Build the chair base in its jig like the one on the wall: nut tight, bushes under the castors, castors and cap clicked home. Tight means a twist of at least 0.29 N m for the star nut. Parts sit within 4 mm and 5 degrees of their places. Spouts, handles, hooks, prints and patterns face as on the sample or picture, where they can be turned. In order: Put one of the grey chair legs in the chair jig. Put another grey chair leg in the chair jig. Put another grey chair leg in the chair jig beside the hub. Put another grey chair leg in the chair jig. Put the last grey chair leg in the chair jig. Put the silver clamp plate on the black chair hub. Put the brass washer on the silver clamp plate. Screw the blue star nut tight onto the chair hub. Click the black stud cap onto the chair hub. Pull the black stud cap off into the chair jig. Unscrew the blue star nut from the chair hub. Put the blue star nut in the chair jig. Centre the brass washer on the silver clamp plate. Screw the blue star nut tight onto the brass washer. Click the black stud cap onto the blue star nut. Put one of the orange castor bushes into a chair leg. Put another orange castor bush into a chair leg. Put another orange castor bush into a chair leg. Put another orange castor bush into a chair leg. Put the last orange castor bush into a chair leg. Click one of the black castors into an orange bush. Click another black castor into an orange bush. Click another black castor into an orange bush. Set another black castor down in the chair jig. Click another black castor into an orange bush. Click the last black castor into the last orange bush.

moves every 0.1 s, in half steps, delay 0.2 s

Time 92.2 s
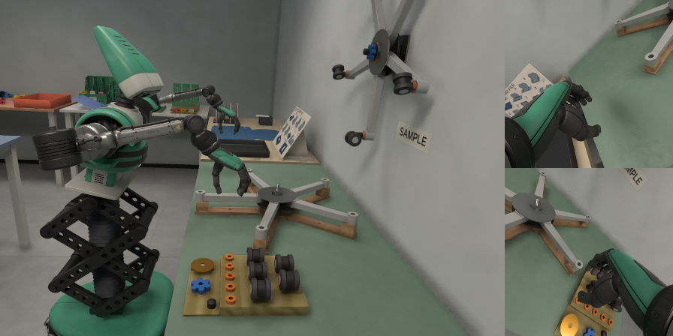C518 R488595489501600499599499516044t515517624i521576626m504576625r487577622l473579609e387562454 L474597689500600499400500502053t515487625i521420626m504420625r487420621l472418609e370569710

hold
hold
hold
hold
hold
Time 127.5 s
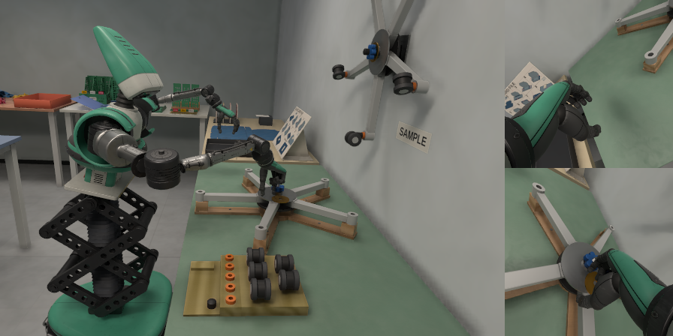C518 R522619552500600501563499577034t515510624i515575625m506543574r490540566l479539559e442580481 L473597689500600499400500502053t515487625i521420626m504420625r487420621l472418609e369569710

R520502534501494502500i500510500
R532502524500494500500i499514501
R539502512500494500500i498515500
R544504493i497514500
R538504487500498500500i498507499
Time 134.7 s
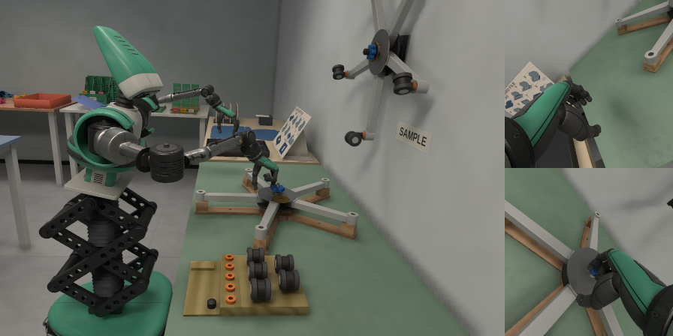C518 R519619562499600501589500546037t515511624i517582625m506543574r490541566l478539559e445577485 L473597689500600499400500502053t515487625i521420626m504420625r487420621l472418609e369569710

R524498495500476500500
R523500493500476500500i497503500
R525498493499476498500i498501500
R525498493501476498500i498499500
R522498489502476499500i499499500
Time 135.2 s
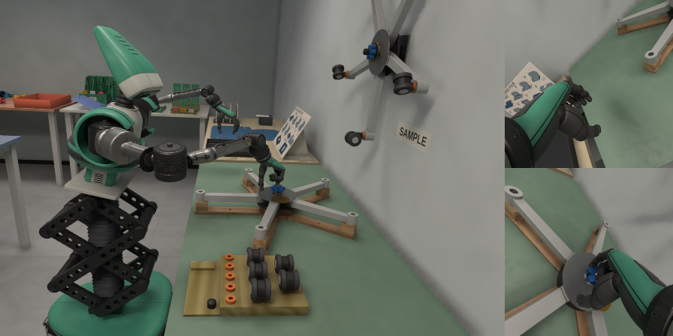C518 R524620562499600501577500564041t515510624i515590625m506543574r490541566l478539559e446577487 L474597689500600499400500502053t515487625i521420626m504420625r487420621l472418609e369569710

R521500487500476500500i499498500
R521498486500476500500i499498500
R519500488500478500500i500497500
R516502504500486500500i500496500
R511504522i500496500
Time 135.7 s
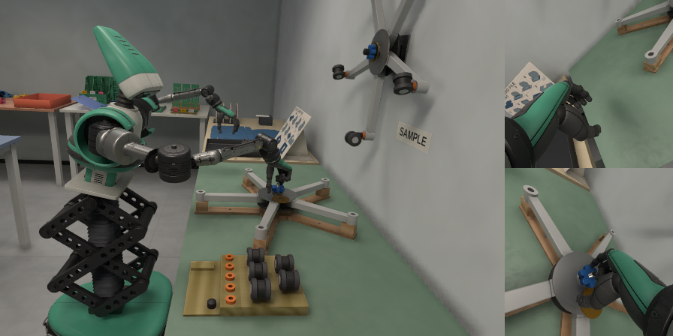C518 R529619560499600501561500579040t515510624i514588625m506543574r490541566l478539559e449579491 L474597689500600499400500502053t515487625i521420626m504420625r487420621l472418609e369569710

R504502522i500497500
hold
Ri501499500
hold
R500500500
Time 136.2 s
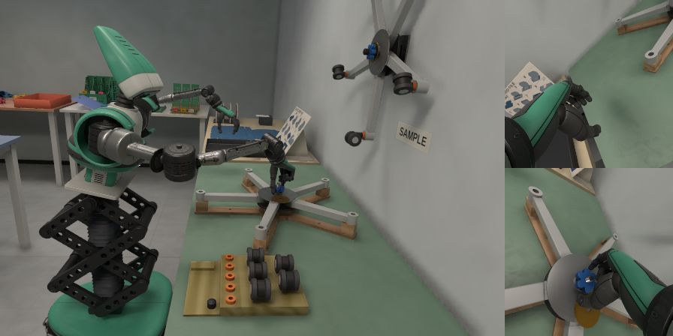C518 R532620562499600501556500583038t515510624i514584625m506543574r490541566l478539559e451579496 L474597689500600499400500502053t515487625i521420626m504420625r487420621l472418609e369569710

hold
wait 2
R498498501500506500500t501504500i500494500
R500498500500512500500
R500498500500514500500t500504500i500495500
R499500498500514500500t500504500i500495500
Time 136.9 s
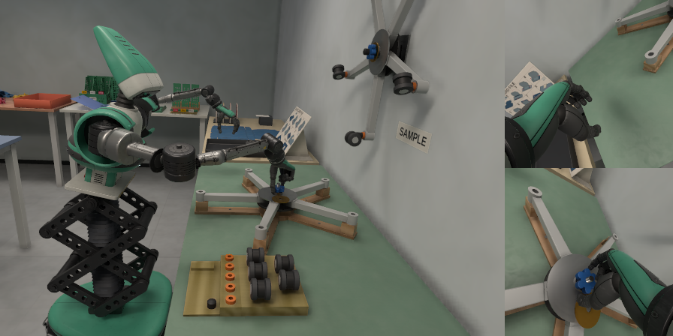C518 R532620562499600501557500582036t515511624i515582625m506543574r490541566l478539559e451579496 L474597689500600499400500502053t515487625i521420626m504420625r487420621l472418609e369569710

Rt500504500i500495500
Rt500504500i500496500
Rt500504500i500501500
R500500500500504500500t500504500
R500500500500522500500t500504500e495488491
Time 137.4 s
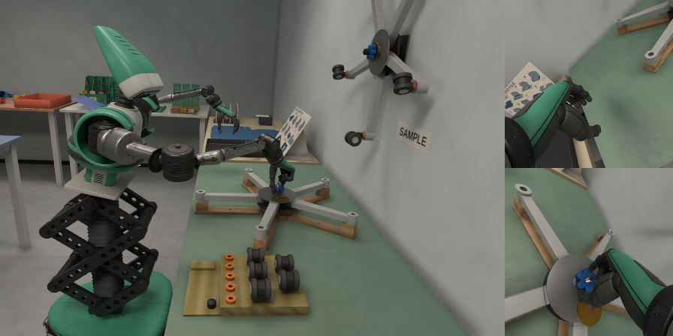C518 R532620562499600501564500577026t515518624i515575625m506543574r490541566l478539559e450579494 L474597689500600499400500502053t515487625i521420626m504420625r487420621l472418609e369569710

R498498501500544500500t500499500i500499500
R498498501500564500500t501508499i501491499m500500499r500500499l501500499
R498500501500576500500t502517497i501482497m500500497r500500497l501500497
R501498502500582500500t503523494i502476494
R501498502500582500500m500500497r500500497l501500497
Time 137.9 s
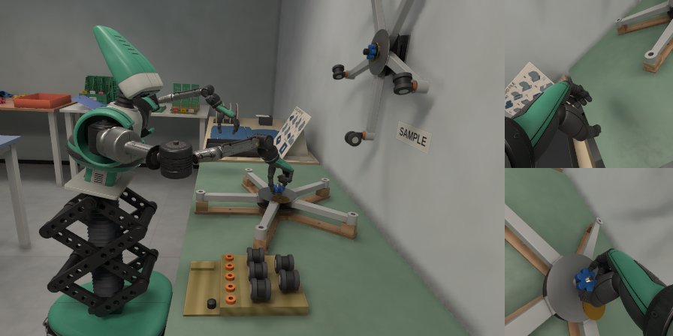C518 R532620562499600501582500557025t514520624i515576625m506543574r490541565l479539559e449576492 L474597689500600499400500502053t515487625i521420626m504420625r487420621l472418609e369569710

R500498500500576500500t502516497i502484497m500500497r500500497l501500498e515484531
R500498500500570500500t502518496i502482496m500500497l500500498
R500498500500560500500t502516497i502484497m500500497r500500497l500500498
R500498500500552500500t501510498i501490498m500500497l500500498
R500498500498542501500m500500497r500501497l500501498
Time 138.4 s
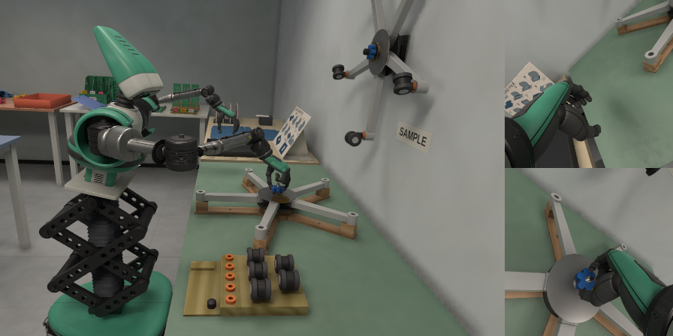C518 R532620562500600502599500488021t515522624i515573625m506543568r490540560l479539555e452573498 L474597689500600499400500502053t515487625i521420626m504420625r487420621l472418609e369569710

R500498500498534501500m500500497
R500498500500520500500l500501499
R499498498500508500500m500501498r499501499l500501499
hold
Rt501514497i501488498m500501499r500501499l500501499
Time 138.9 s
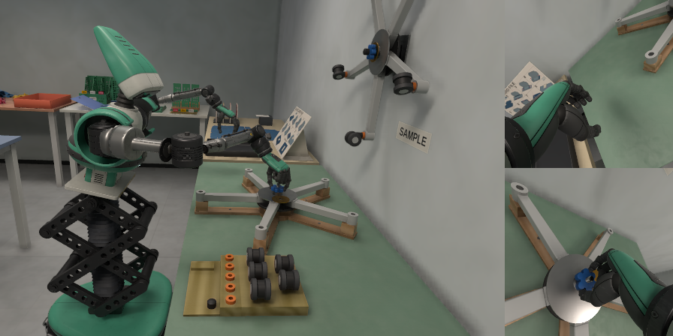C518 R532620562500600502591501460022t514522624i515573625m506544564r490541557l479540552e455572505 L474597689500600499400500502053t515487625i521420626m504420625r487420621l472418609e369569710

R498498501500504500500t502517496i502485497r500501499
R498498501500524500500t502519495i502483496e507492523
R500498500500542500500t502521494i502480495
R500498500500534500500t502518496i502482496
Rt501511498i501489498r500501499
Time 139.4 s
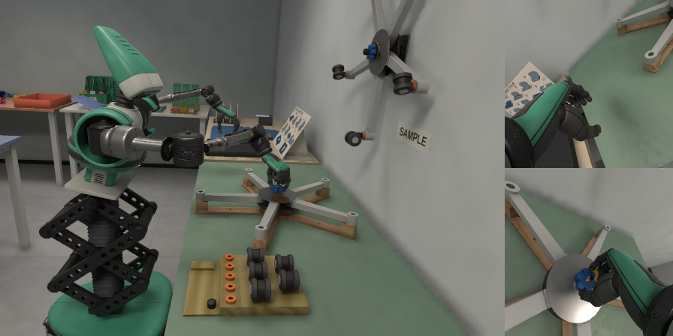C518 R532620562500600502589501454021t515522624i516573625m506545563r490543556l478541551e455572507 L474597689500600499400500502053t515487625i521420626m504420625r487420621l472418609e369569710

Rt501510498i501491498
hold
Rt501509499i500492499
R494498502t500503500i500497500
R490498503t500499500i500501500
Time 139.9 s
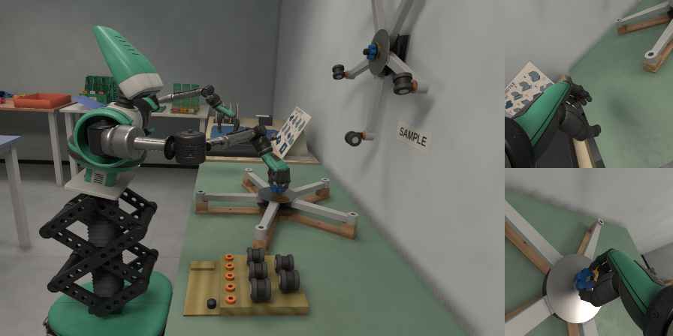C518 R532620562500600502581501441022t515522624i516573625m506545563r490543555l478541551e456572511 L474597689500600499400500502053t515487625i521420626m504420625r487420621l472418609e369569710

R489498505t500498500
R487500506t500497500i500500499
R482500501500490500500t500497500i500499500
R476500495500480500500t500493500i500501500m500500502r500499501l500499501
R474498489501474502500t500490500i500503500m500499506r500497503
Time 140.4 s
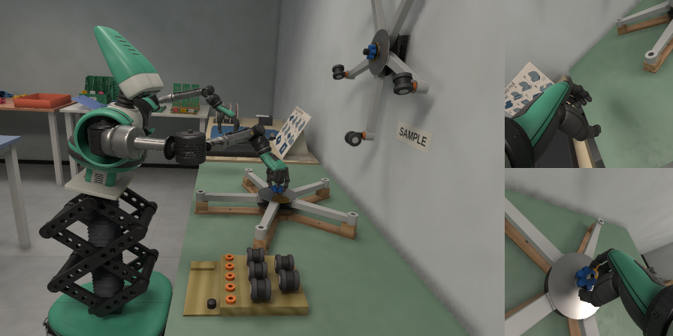C518 R530620563500600502581501442027t515520624i515581625m506545563r490543555l478541551e456572511 L474597689500600499400500502053t515487625i521420626m504420625r487420621l472418609e369569710

R473500487501472502500m500500506r500498507l501498505
R475500486500472500500i499498500m500500506r500499505l501499504
R478500488500472500500m500500505
R479498492500472500500i499494500m500499504r500500502l500501503e485494463
R480498495501474502500i500493500r500500502l500500503
